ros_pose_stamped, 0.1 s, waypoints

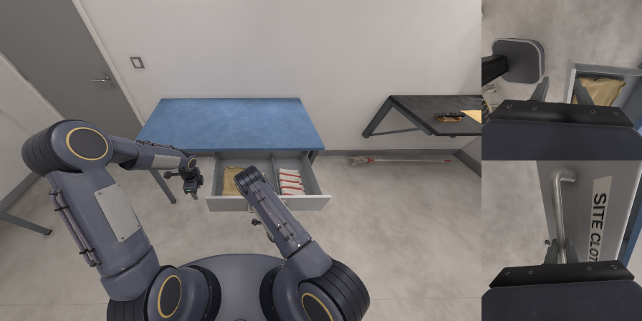R 445 -156 77, 74 0 -67, 67 0 74, 14. L 443 202 298, 0 0 -100, 100 0 0, 50. Base. Camera 52 0 960, 66 -1 -75, -1 -100 0
right_pose: {position: {x: 0.4448, y: -0.1563, z: 0.0771}, orientation: {x: 0.645, y: 0.648, z: 0.286, w: 0.287}}
right_gripper: {position: 0.0139}
left_pose: {position: {x: 0.4433, y: 0.2021, z: 0.2977}, orientation: {x: 0.706, y: 0.708, z: -0.002, w: 0.002}}
left_gripper: {position: 0.0496}
base: {forward: 0.0000, left: 0.0000, turn_left: 0.000}

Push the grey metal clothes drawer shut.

right_pose: {position: {x: 0.4563, y: -0.1560, z: 0.0784}, orientation: {x: 0.645, y: 0.646, z: 0.287, w: 0.289}}
right_gripper: {position: 0.0105}
left_pose: {position: {x: 0.4433, y: 0.2018, z: 0.2975}, orientation: {x: 0.706, y: 0.708, z: -0.004, w: -0.001}}
base: {forward: -0.0008, left: 0.0002, turn_left: 0.000}
